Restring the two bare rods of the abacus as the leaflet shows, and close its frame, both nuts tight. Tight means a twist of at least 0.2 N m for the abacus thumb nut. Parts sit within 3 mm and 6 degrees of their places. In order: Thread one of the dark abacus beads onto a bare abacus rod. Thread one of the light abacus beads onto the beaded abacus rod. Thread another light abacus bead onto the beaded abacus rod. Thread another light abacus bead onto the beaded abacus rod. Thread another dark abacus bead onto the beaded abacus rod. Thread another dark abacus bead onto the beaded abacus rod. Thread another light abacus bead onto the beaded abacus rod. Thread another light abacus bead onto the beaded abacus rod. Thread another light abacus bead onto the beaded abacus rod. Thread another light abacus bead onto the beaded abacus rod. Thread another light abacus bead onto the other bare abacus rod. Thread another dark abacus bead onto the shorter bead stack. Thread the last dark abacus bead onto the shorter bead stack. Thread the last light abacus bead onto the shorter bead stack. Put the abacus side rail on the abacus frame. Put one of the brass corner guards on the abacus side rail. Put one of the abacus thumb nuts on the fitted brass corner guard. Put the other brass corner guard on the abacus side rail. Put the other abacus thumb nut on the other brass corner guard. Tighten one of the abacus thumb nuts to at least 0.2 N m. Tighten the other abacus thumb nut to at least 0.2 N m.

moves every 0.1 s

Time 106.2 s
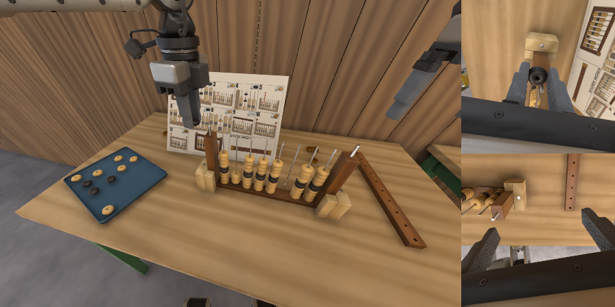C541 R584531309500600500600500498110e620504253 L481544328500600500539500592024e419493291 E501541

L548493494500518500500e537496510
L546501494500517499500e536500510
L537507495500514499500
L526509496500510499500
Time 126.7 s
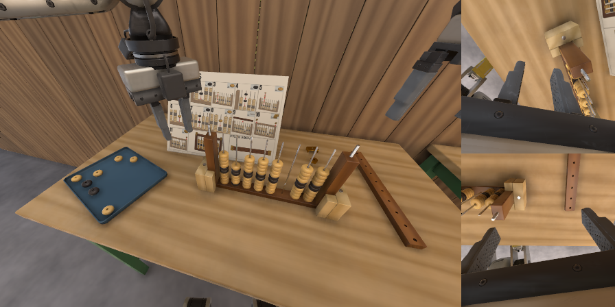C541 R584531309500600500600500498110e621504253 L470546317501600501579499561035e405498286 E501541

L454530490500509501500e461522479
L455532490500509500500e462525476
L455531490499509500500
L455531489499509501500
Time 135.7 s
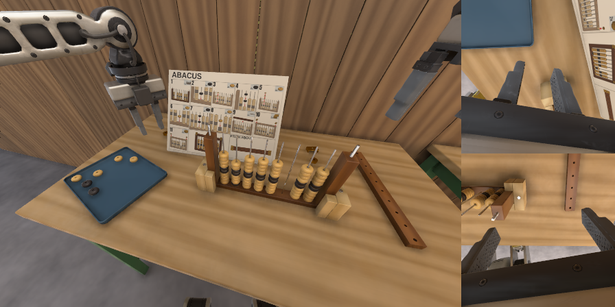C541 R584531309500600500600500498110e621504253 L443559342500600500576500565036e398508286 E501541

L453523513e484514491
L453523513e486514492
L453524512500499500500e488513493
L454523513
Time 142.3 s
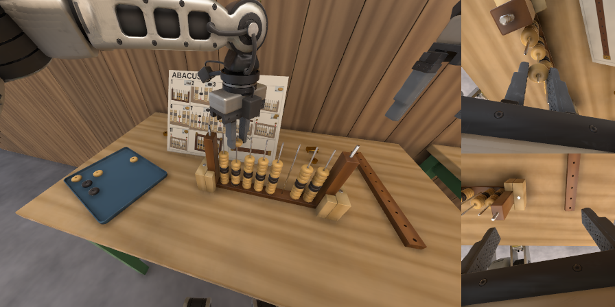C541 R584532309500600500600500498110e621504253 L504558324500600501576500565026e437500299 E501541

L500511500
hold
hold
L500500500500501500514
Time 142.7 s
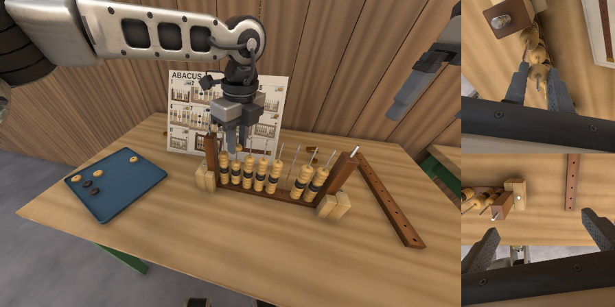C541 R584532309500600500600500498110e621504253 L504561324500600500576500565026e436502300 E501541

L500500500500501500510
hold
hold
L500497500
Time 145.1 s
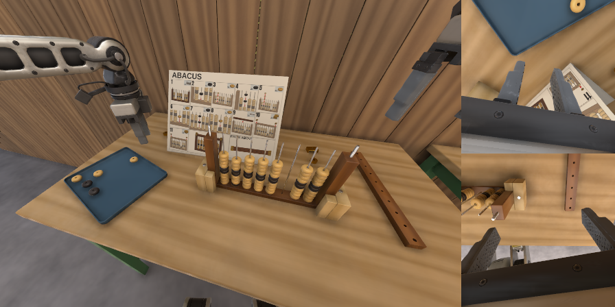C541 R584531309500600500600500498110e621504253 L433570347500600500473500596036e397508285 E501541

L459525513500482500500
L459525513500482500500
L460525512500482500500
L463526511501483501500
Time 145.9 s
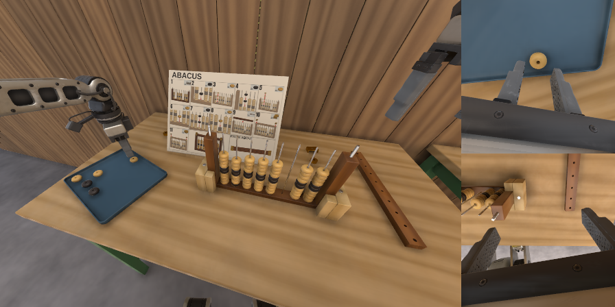C541 R584532309500600500600500498110e621504253 L410589354500600500441501581036e393519285 E501541

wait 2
L500500500
hold
L500503500500498500500
L500508500500494500500
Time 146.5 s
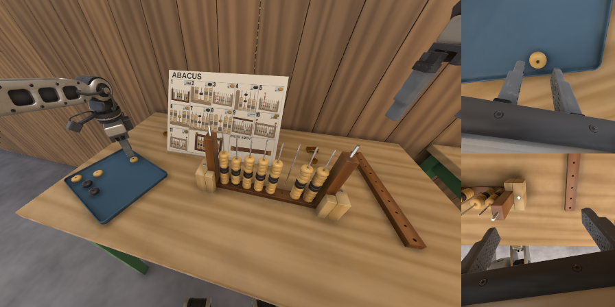C541 R584532309500600500600500498110e621504253 L410589354500600500441500581036e393520285 E501541

L500513499500491500500
L500515499500491500500
L500516500500493500500e502503502
L500517500
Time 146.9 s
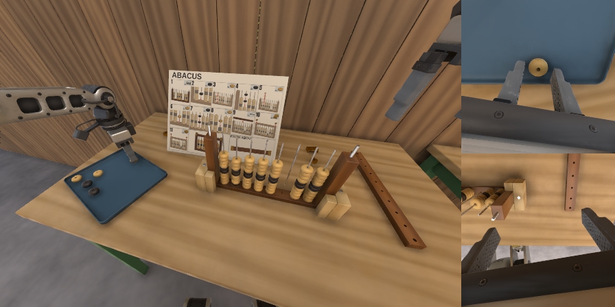C541 R584531309500600500600500498110e621504253 L410595354500600500431500572036e394521286 E501541

L500513500
L500507500
hold
hold
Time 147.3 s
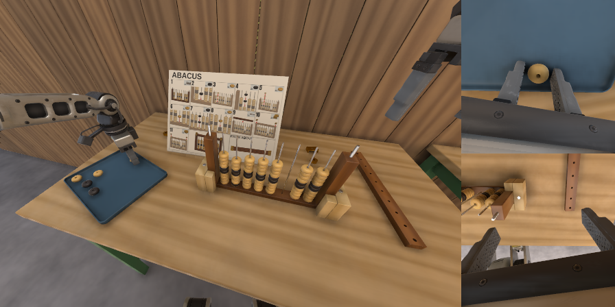C541 R584531309500600500600500498110e620504253 L410599354500600500431500572036e394523287 E501541

L500499500501500500481
hold
hold
hold
L500498500
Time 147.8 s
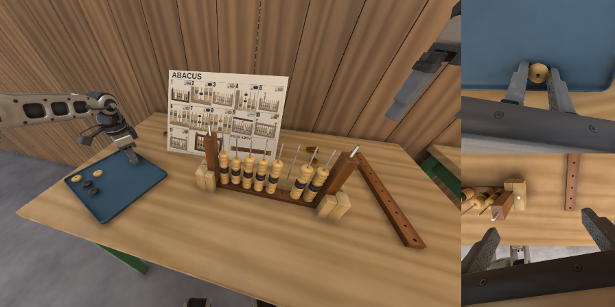C541 R584531309500600500600500498110e621504253 L410599354500600501431500572026e394523286 E501541

L503486499499501500500
L508473498500503500500
L520467494500509500500
L532467490500515500500
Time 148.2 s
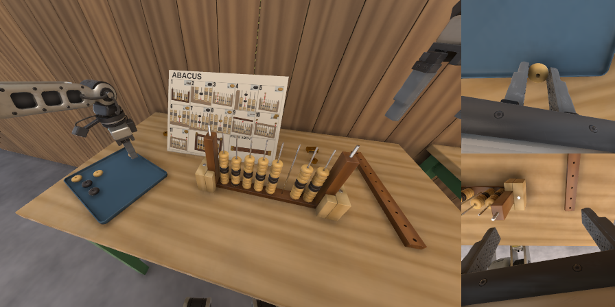C541 R584531309500600500600500498110e621504253 L414589353500600501435500576026e393518285 E501541

L540469488499518500500
L541471487499518500500e508482501
L542472487500518500500
L541472487500518500500
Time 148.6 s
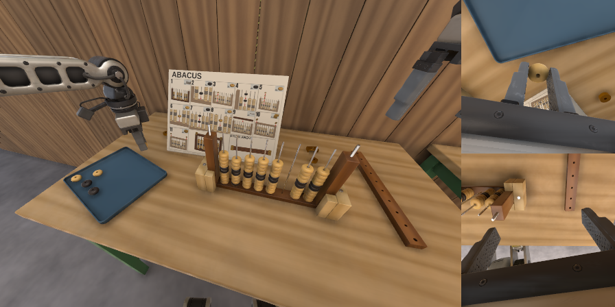C541 R584531309500600500600500498110e620504253 L432576347500600501458499591026e396511285 E501541

L542472487499519500500
L541472487499519500500
L541471487500518500500
L541471487500518499500
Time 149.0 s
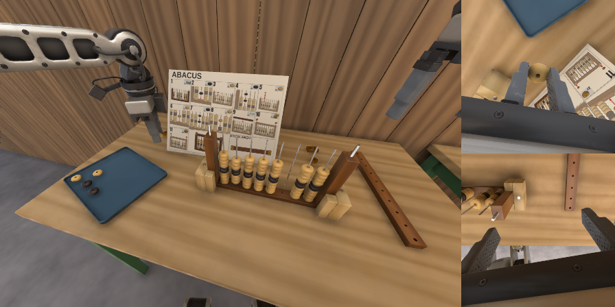C541 R584531309500600500600500498110e620504253 L449563341500600501485499599026e402505287 E501541

L542472487500519499500e521482506
L542472487500519500500e523483507
L541472487500518500500e525485507
L541472487499518500500
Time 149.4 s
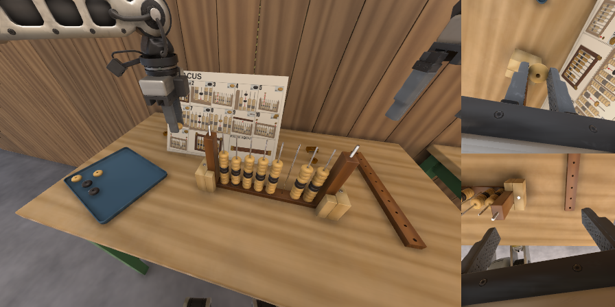C541 R584531309500600500600500498110e620504253 L467551336500600501513499599026e411498290 E501541

L541473488500518500500
L541477488500518500500
L541487487500519500500
L541496487500519500500
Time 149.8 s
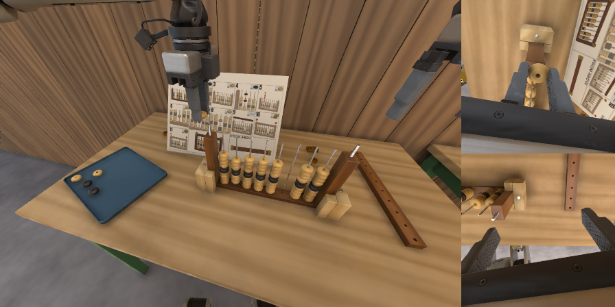C541 R584531309500600500600500498110e620504253 L485542330500600501540500592026e424494293 E501541

L540502488500518499500
L538505489500516499500
L530507491500513500500e523500505
L521508493500510500500e516500503
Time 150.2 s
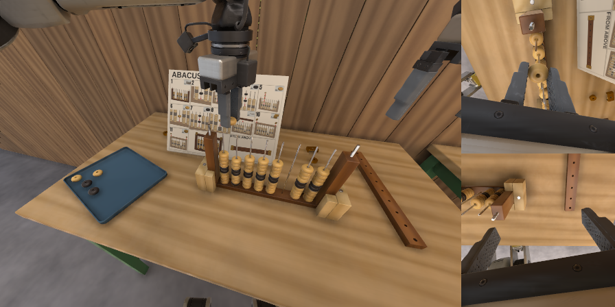C541 R584531309500600500600500498110e620504253 L501544325500600500560500580026e435494296 E501541

L511506496
hold
hold
hold
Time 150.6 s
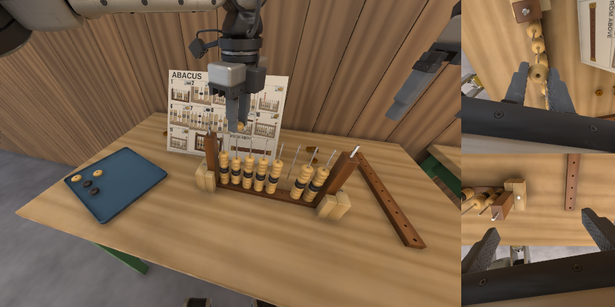C541 R584531309500600500600500498110e620504253 L504545324500600500564500577026e437494296 E501541

L500508501
L500515501
L500517501
L500515500
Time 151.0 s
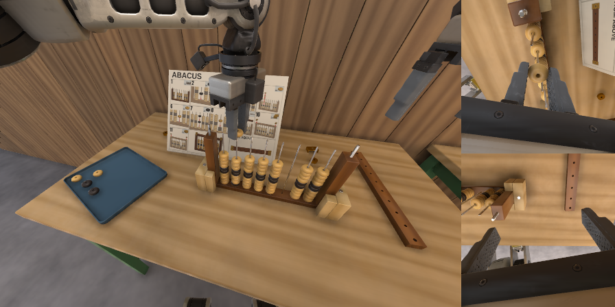C541 R584531309500600500600500498110e621504253 L504551325500600500564500577026e437496297 E501541

L500516500
L500518500
L500520500
L500518500
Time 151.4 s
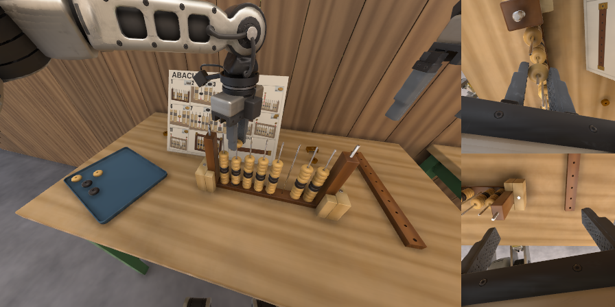C541 R584531309500600500600500498110e620504253 L504559325500600500564500577026e436500299 E501541

L500511500
hold
hold
hold
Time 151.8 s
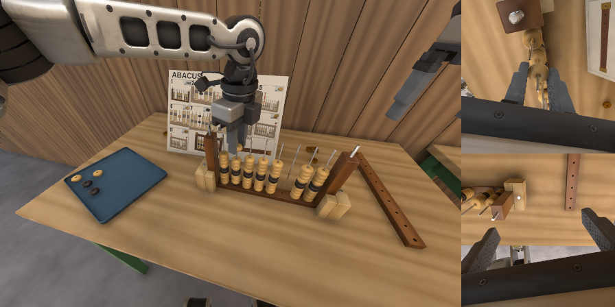C541 R584531309500600500600500498110e620504253 L504561325500600500564500577026e436501300 E501541

L500500500500500500515
L500500500500500500510
hold
hold
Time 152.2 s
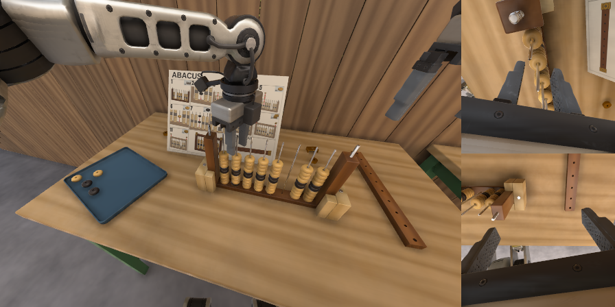C541 R584531309500600500600500498110e620504253 L504561325500600500564500577036e436501300 E501541

R506500500 L500491500
R518500500 L500477500
R530499500e506507490 L495464501
R538499499e507508488 L486458502499499499497e490482489
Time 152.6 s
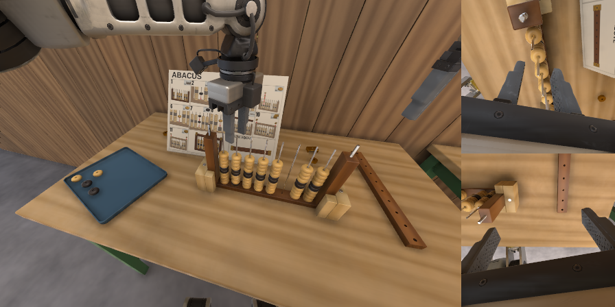C541 R593531309500600500600500498110e622506251 L502550325500600500564500577036e436498298 E501541

R536499499 L472464503499497498500
R528500499 L457479504499495498500
R517500500 L447495505498494498500
R508500500 L445504506498494497500
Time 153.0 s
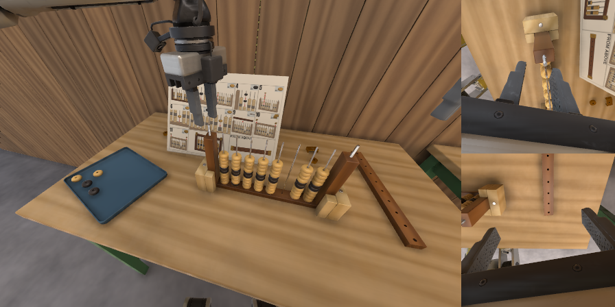C541 R604531309500600500600500498110e624509248 L483542327504600499558499582033e421495293 E501541

L447511506498495497500
L448518505498495498500e459515484
Re499497499 L449522505498494498500e462516483
L450522505499494498500e464518482
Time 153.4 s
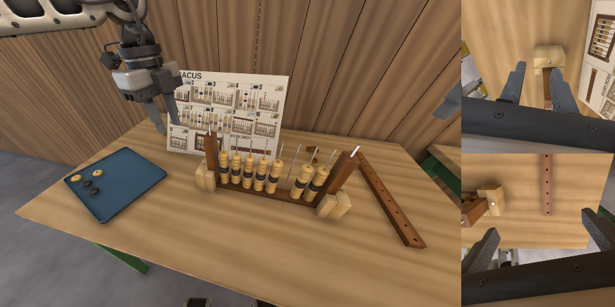C541 R604531309500600500600500498110e624508247 L464548329508600497552498586033e403502286 E501541

L449522505499494498500e467519481
L449522506498495498500e471519481
L450523506498495497500e474519481
L450522505499494497500e477518481
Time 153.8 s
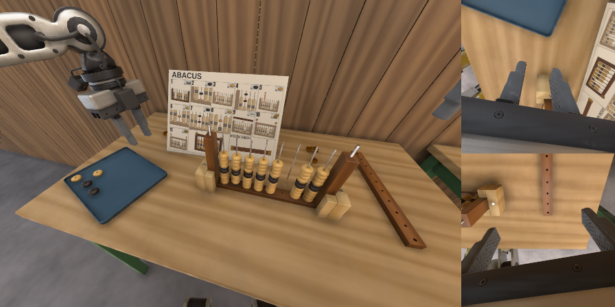C541 R604531309500600500600500498110e624508247 L439560331514599495543498590033e390510278 E501541

L449522505499494498500e480517481
L450522506498495498500e484515483
L450523506498495498500
L450523505499494498500
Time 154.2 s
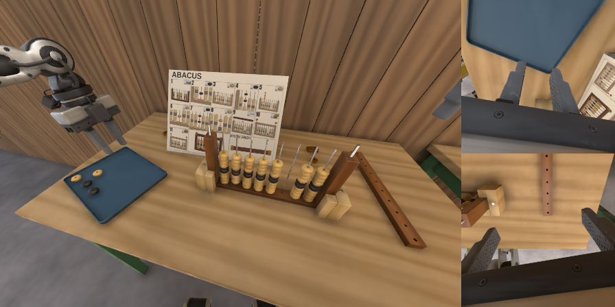C541 R604531309500600500600500498110e624508247 L420568334517598494537499593033e382517271 E501541

L449522505499494498500
L449522506499495498500
L451523506499495497500
L453524505499495498500
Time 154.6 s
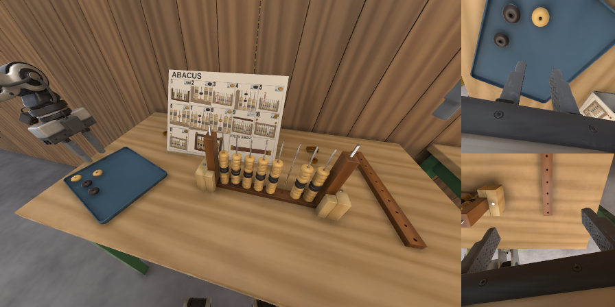C541 R604531309500600500600500498110e624508247 L396579336522597494528499596033e379523268 E501541

L462524504499496499500
L477524502499497499500
L491519501
L498509501
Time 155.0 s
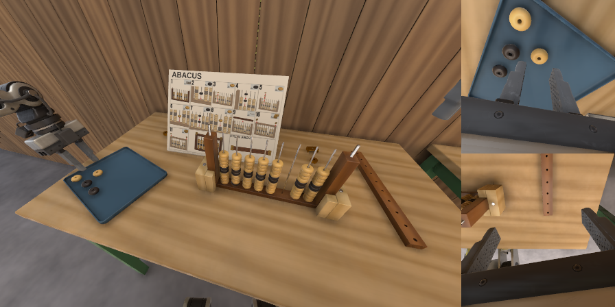C541 R604531309500600500600500498110e624508247 L387588337524597493525500597033e380526269 E501541

L500502501
hold
hold
L502508499e500498499
L504515499501500501500
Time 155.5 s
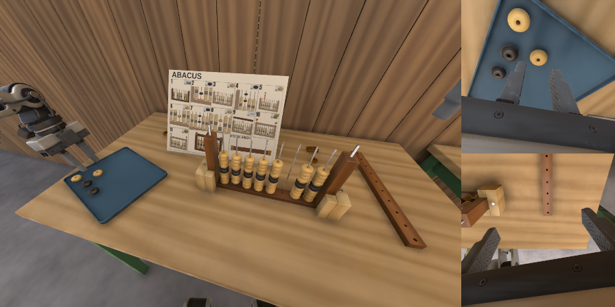C541 R604531309500600500600500498110e624508247 L387589337524597494525500597033e380527269 E501541

L504517499
L504515499
L503512499
L503511500
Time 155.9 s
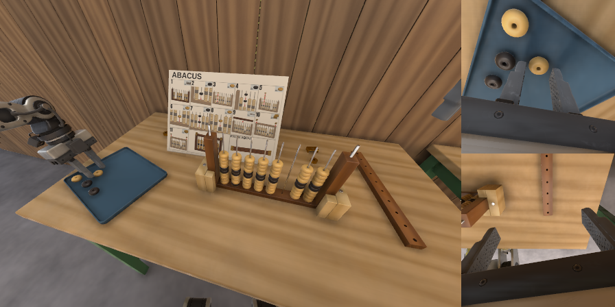C541 R604531309500600500600500498110e624508247 L389596337523597494525500597033e380528269 E501541

L502507500
hold
hold
L500500500500500500484
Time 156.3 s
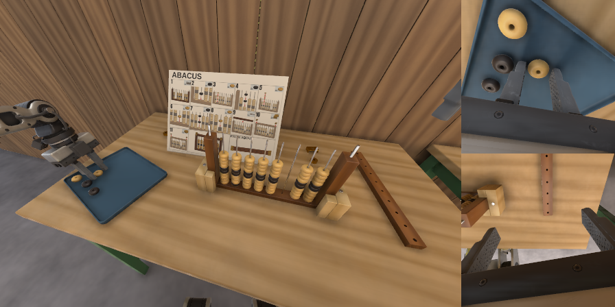C541 R604531309500600500600500498110e624508247 L389598337523597494525500597033e380529269 E501541

hold
hold
hold
L500498500
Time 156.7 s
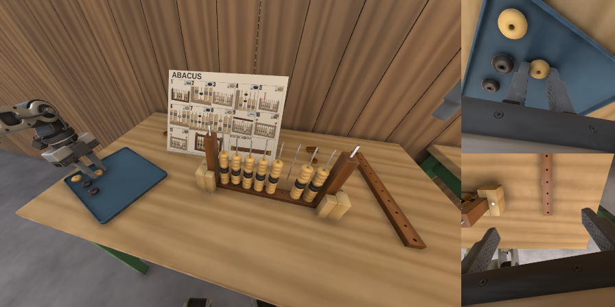C541 R604531309500600500600500498110e624508247 L389598337523597494525500597024e380529269 E501541

L503486499
L509472498
R500500500 L524467497500499500500
L539469495
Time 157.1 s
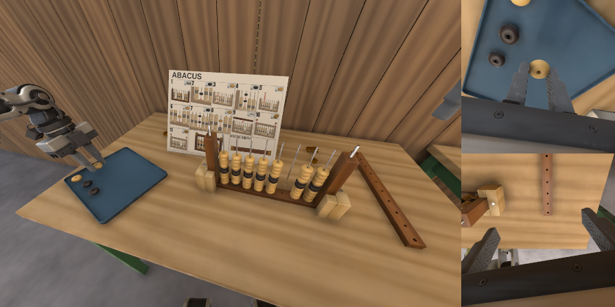C541 R604531309500600500600500498110e624508247 L397587336523597495524499597024e379526267 E501541

L547472493
L549473493
L549474493500499499500e504487504
L549474493
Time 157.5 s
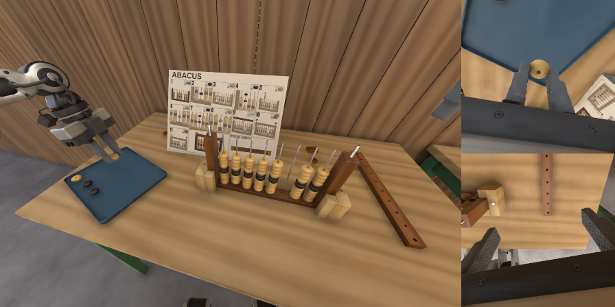C541 R604531309500600500600500498110e624508247 L418575333523597495523499597024e379521267 E501541

L549474493
L549474493499499500500
L549475494
L549474494e515482515
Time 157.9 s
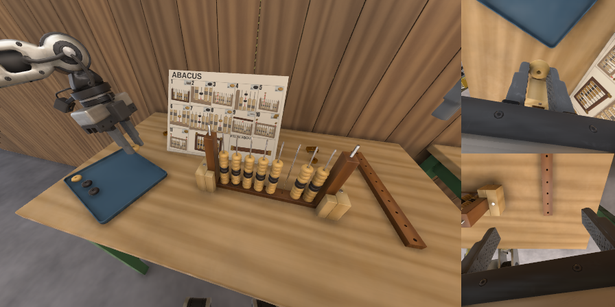C541 R604531309500600500600500498110e624508247 L439564330523597495522500598024e384516273 E501541

L549474493500499499500
L549474493
L549474493
L549474493
